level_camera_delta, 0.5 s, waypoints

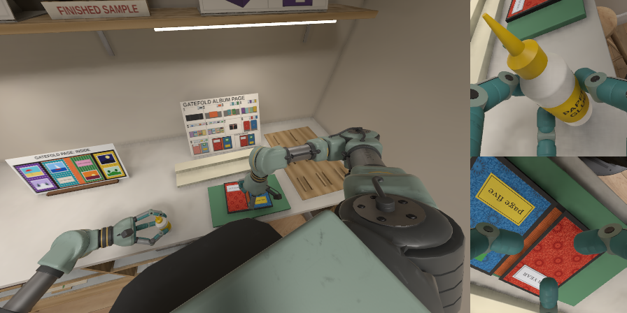R 67 605 303, -10 99 -3, -93 -10 -35, 48, tips 0 -32 133, 28 16 133, -28 16 132. L -273 614 203, 80 44 41, 46 -1 -89, 35, tips 0 34 146, 18 -11 144, -17 -13 144. Base. Head -29 49. Camera 686, 0 75 66, 100 0 0

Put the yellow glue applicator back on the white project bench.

R500500500500500500501t500500500i501500500m500500500 L500522499500500500485t500471487i496516494m507521492 B500500500
